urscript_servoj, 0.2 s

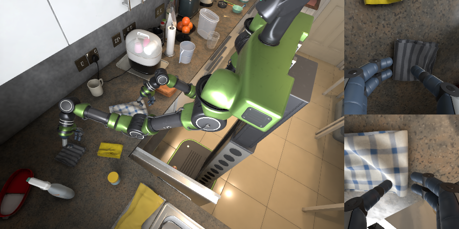R joints -34 10 112 16 -76 162, 480 95 992, 8 12 -99, -57 -81 -14, 32, tips 0 -25 146, 12 24 146, -12 23 147. L joints 19 41 64 131 96 76, 635 524 992, -4 14 -99, -24 96 15, 31, tips 0 24 145, 12 -24 146, -12 -24 147. Torso joints 675. Base. Camera 50 600 1903, 23 -49 -84, -84 -53 9
servoj([-0.6002, 0.1679, 1.9624, 0.2713, -1.3269, 2.8306]) # right
rq_move(191) # right
set_thumb([0.000, -0.025, 0.146]) # right
set_index([0.012, 0.024, 0.146]) # right
set_middle([-0.012, 0.023, 0.147]) # right
servoj([0.3352, 0.7077, 1.1102, 2.2894, 1.6720, 1.3253]) # left
rq_move(192) # left
set_thumb([0.000, 0.024, 0.145]) # left
set_index([0.012, -0.024, 0.146]) # left
set_middle([-0.012, -0.024, 0.147]) # left
set_torso([0.675])
set_base([0.000, 0.000, 0.0000])

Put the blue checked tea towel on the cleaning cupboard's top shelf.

servoj([-0.5935, 0.1645, 1.9077, 0.2745, -1.2797, 2.8184]) # right
set_index([0.012, 0.024, 0.147]) # right
set_middle([-0.012, 0.024, 0.147]) # right
servoj([0.3401, 0.7382, 1.0046, 2.3140, 1.6050, 1.3727]) # left
rq_move(191) # left
set_thumb([0.000, 0.025, 0.145]) # left
set_middle([-0.012, -0.023, 0.147]) # left
set_base([0.000, 0.000, 0.0001])
